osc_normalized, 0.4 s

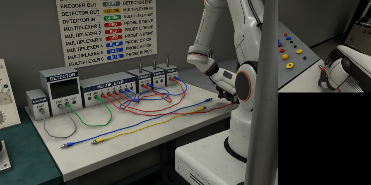R 470 -360 21, 20 -35 -92, -86 -50 0, 14, tips 25 42 155, 25 92 157, 9 62 105, -14 57 94, -30 55 84. Base. Camera -313 539 482, 83 -43 -34, -47 -88 -4

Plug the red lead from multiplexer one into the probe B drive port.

[0.018, -0.037, -0.146, -0.006, -0.002, -0.028, 0.81, -0.003, 0.005, 0.005, 0.002, -0.010, 0.005, -0.004, -0.001, 0.008, 0.002, 0.000, 0.005, 0.001, -0.002, 0.008, 0.000, 0.000, 0.000]
